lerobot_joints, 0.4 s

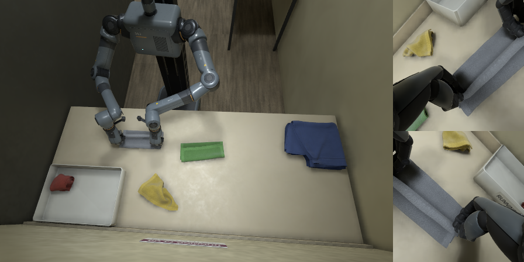R joints 40 28 -35 87 41 -92 30, 603 -140 43, -42 -7 -91, 89 17 -42, 0, tips 15 46 121, 24 50 123, 6 58 125, -13 50 121. L joints 66 45 -77 96 66 -73 66, 575 75 41, -43 1 -90, -90 2 43, 0, tips 18 -44 121, 25 -59 125, 6 -56 124, -13 -52 121. Torso joints 641. Base. Camera 970 420 1196, -37 -10 -92, -16 99 -4
{"right_j1.pos": 39.8, "right_j2.pos": 28.4, "right_j3.pos": -35.0, "right_j4.pos": 86.6, "right_j5.pos": 40.6, "right_j6.pos": -91.5, "right_j7.pos": 29.7, "right_grip.pos": 0, "right_thumb_x.pos": 15.2, "right_thumb_y.pos": 45.8, "right_thumb_z.pos": 120.6, "right_index_x.pos": 23.8, "right_index_y.pos": 50.5, "right_index_z.pos": 123.1, "right_middle_x.pos": 5.6, "right_middle_y.pos": 58.0, "right_middle_z.pos": 124.6, "right_ring_x.pos": -12.8, "right_ring_y.pos": 49.8, "right_ring_z.pos": 121.0, "left_j1.pos": 66.2, "left_j2.pos": 45.0, "left_j3.pos": -77.2, "left_j4.pos": 95.7, "left_j5.pos": 65.7, "left_j6.pos": -72.6, "left_j7.pos": 66.2, "left_grip.pos": 0, "left_thumb_x.pos": 17.9, "left_thumb_y.pos": -43.8, "left_thumb_z.pos": 121.0, "left_index_x.pos": 24.5, "left_index_y.pos": -58.7, "left_index_z.pos": 124.8, "left_middle_x.pos": 5.6, "left_middle_y.pos": -56.1, "left_middle_z.pos": 123.9, "left_ring_x.pos": -13.0, "left_ring_y.pos": -51.6, "left_ring_z.pos": 121.2, "t1.pos": 641.0, "forward.pos": 0.0, "left.pos": 0.0, "turn_left.pos": 0.0}

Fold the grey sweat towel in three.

{"right_j1.pos": 40.8, "right_j2.pos": 28.0, "right_j3.pos": -35.2, "right_j4.pos": 84.8, "right_j5.pos": 40.7, "right_j6.pos": -91.0, "right_j7.pos": 29.2, "right_grip.pos": 0, "right_thumb_x.pos": 21.3, "right_thumb_y.pos": 71.9, "right_thumb_z.pos": 106.1, "right_index_x.pos": 23.0, "right_index_y.pos": 34.4, "right_index_z.pos": 114.7, "right_middle_x.pos": 5.6, "right_middle_y.pos": 45.3, "right_middle_z.pos": 119.0, "right_ring_x.pos": -13.0, "right_ring_y.pos": 50.5, "right_ring_z.pos": 121.0, "left_j1.pos": 66.3, "left_j2.pos": 44.9, "left_j3.pos": -77.2, "left_j4.pos": 95.3, "left_j5.pos": 65.8, "left_j6.pos": -72.6, "left_j7.pos": 65.9, "left_grip.pos": 0, "left_thumb_x.pos": 21.9, "left_thumb_y.pos": -71.0, "left_thumb_z.pos": 105.9, "left_index_x.pos": 22.6, "left_index_y.pos": -36.8, "left_index_z.pos": 114.7, "left_middle_x.pos": 5.6, "left_middle_y.pos": -46.5, "left_middle_z.pos": 119.5, "left_ring_x.pos": -13.1, "left_ring_y.pos": -51.5, "left_ring_z.pos": 121.3, "t1.pos": 641.0, "forward.pos": 0.0, "left.pos": 0.0, "turn_left.pos": 0.0}
